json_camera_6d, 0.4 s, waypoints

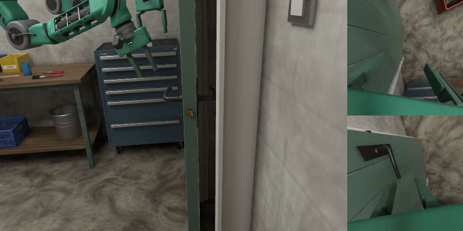R -83 -141 913, 44 84 31, -89 37 26, 44. L -89 -363 1186, 11 96 26, -93 0 37, 104. Camera 1305, -5 -92 -39
{"right": {"position": [-0.083, -0.141, 0.913], "rotation": [-0.105, 0.387, -0.916, -0.892, 0.370, 0.259], "gripper": 0.044}, "left": {"position": [-0.089, -0.363, 1.186], "rotation": [-0.356, 0.286, -0.890, -0.928, 0.004, 0.373], "gripper": 0.104}}

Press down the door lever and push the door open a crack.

{"right": {"position": [-0.151, -0.160, 0.910], "rotation": [-0.105, 0.383, -0.918, -0.895, 0.367, 0.255], "gripper": 0.044}, "left": {"position": [-0.089, -0.363, 1.186], "rotation": [-0.356, 0.287, -0.889, -0.928, 0.005, 0.373], "gripper": 0.104}}
